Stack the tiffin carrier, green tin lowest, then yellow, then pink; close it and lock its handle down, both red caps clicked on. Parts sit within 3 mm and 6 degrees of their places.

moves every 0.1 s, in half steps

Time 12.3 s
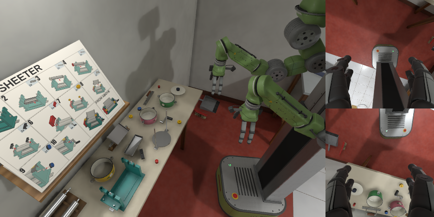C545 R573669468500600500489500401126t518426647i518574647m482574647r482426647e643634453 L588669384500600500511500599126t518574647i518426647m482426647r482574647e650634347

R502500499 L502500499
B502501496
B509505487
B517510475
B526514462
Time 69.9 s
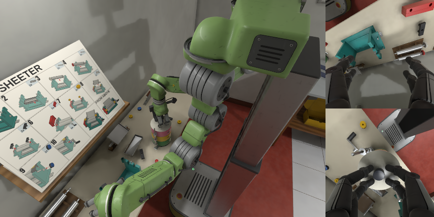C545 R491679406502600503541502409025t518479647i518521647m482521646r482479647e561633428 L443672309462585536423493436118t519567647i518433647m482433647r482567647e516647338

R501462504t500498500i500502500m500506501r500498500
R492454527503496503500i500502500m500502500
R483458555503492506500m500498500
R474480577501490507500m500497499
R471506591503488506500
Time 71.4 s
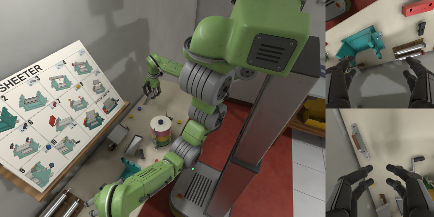C545 R475684467487599510577516438029t518477647i518523647m482523646r482477647e555633440 L443672309462585536423493436118t519567647i518433647m482433647r482567647e516646338

R491528600505472509500
R489528599505474509500
R488534592505476509500
R488542578504476507500
R489540552503480506500
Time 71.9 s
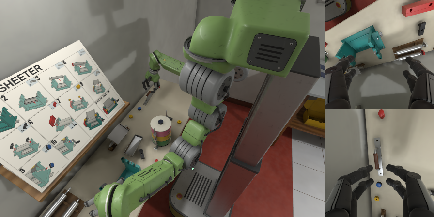C545 R470694495478597509589524462029t518477647i518523647m482523646r482477647e550635450 L443672309462585536423493436118t519567647i518433647m482433647r482567647e516646338

R492534527503488506500
R497520508
R500504500501498501500
hold
hold
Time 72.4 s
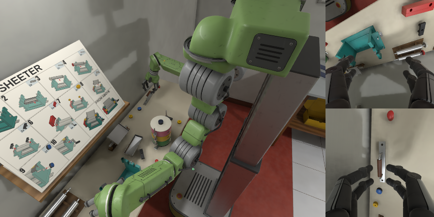C545 R469699499475597509591526467029t518477647i518523647m482523646r482477647e549635451 L443672309462585536423493436118t519567647i518433647m482433647r482567647e516646338

R497514500
R493528501
R493532501
R494530503t500503500i500497500m500498500r500503500
R494528503t500505500i500495500m500496500r500505500
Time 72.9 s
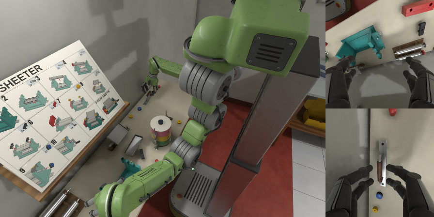C545 R467705499476597509591526467029t518478647i518523647m482523646r482477647e547637452 L443672309462585536423493436118t519567647i518433647m482433647r482567647e516646338

R496524501t500505500i500495500m500496500r500505500
R499512501t500505500i500495500m500496500r500505500
Rt500505500i500495500m500496500r500505500
R503498500t500505500i500495500m500496500r500505500
Rt500505500i500495500m500496500r500505500
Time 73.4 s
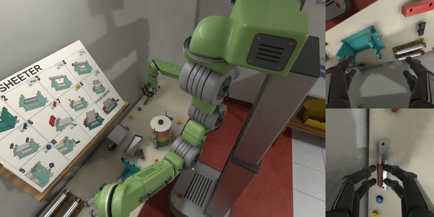C545 R466709499475597509591526467013t518486647i518515647m482517646r482485647e546637453 L443672309462585536423493436118t519567647i518433647m482433647r482567647e516646338

Rt500505500i500494500m500496500r500505500
R503496500t500500499i500499500m500496501r500506500
R503482497t500499499m500498500r500501499
R504462490500502500500t500507497i500489496m500492497r500509496
R509440472t500514495i500481492m500484492r500516492
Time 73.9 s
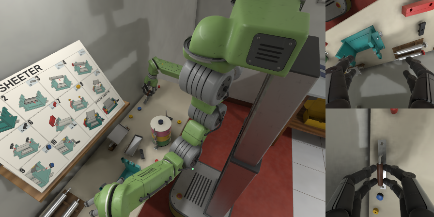C545 R466705499475597509591526467011t518487646i518514647m482514647r482487647e547637452 L443672309462585536423493436118t519567647i518433647m482433647r482567647e516646338

R515432449500504500500t500517493i500476488m500479489r500522489
R520436428500506500500
R525446413
R525454407499504499500
R523458406499504499500
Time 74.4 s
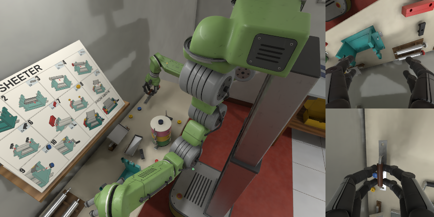C545 R472689479476596511589527463008t518489646i518513647m482513646r482489646e557636442 L443672309462585536423493436118t519567647i518433647m482433647r482567647e516646338

R522458407499504499500
R523456409497504500500e536484474 Le500502500
R523456406
R523454406499502499500
R522454407
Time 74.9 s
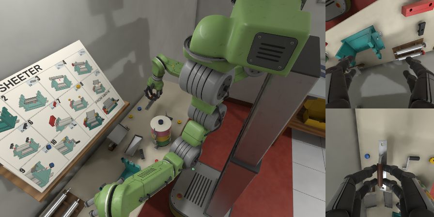C545 R477677453476596511588526460008t518489646i518513647m482513646r482489646e567633435 L443672309462585536423493436118t519567647i518433647m482433647r482567647e516647338

R519454407
R519454407499502501500
R522452407
R521452409499502499500
R519452407e486490488
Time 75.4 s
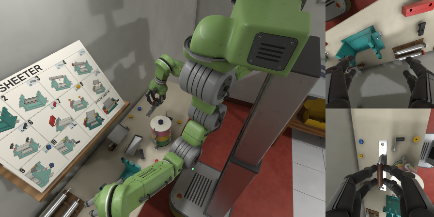C545 R482665431475596512587527459008t518489646i518513647m482513646r482489646e569629433 L443672309462585536423493436118t519567647i518433647m482433647r482567647e516647338

R519456410
R516464418e481496485 Le500492500
R513480438
R510496458499502499500
R508502479
